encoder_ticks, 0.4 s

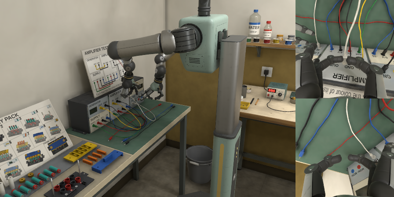R joints 70 46 -106 108 -55 -36 100, 479 -221 85, 27 -2 -96, 69 70 18, 14, tips 0 -16 129, 23 100 131, 0 15 130, -23 101 131. L joints 81 13 -103 84 -61 -16 62, 570 -19 163, 22 -15 -96, 12 98 -13, 5, tips 0 13 128, 23 -77 145, 0 -10 131, -23 -77 145. Torso joints 931. Base. Camera -407 1434 815, 46 -81 -36, -88 -48 -3
2845,2573,837,3275,1421,1634,3183,14,0,-16,129,23,100,131,0,15,130,-23,101,131,2967,2201,879,3007,1353,1861,2757,5,0,13,128,23,-77,145,0,-10,131,-23,-77,145,931,0,0,2048

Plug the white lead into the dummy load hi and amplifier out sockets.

2806,2608,838,3355,1252,1576,3635,14,0,-16,129,23,103,128,0,14,130,-23,103,129,2951,2118,876,2901,1364,1875,2738,0,0,4,123,23,-77,145,0,5,121,-23,-78,145,930,0,0,2048
